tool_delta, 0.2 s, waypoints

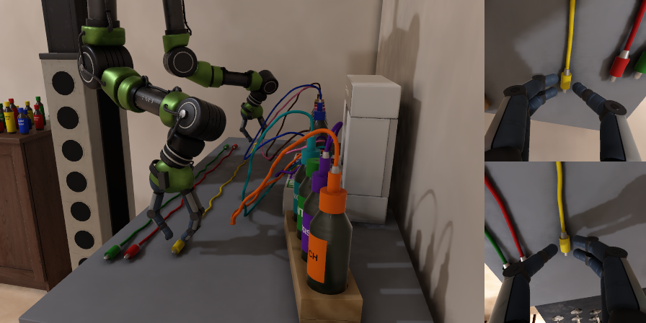R -131 358 685, 7 99 -12, 97 -10 -22, 22, tips 0 -20 145, 12 19 146, -12 19 146. L 52 354 1496, 12 99 8, -97 10 22, 21, tips 0 20 146, 12 -19 147, -12 -19 147. Base. Camera 396, 0 29 96, 100 0 0

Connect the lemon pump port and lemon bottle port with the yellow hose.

R503499518503500500501t500499500i500500500m500500500 L504502519497500499501t500501500i500500500m500500500 B500500500
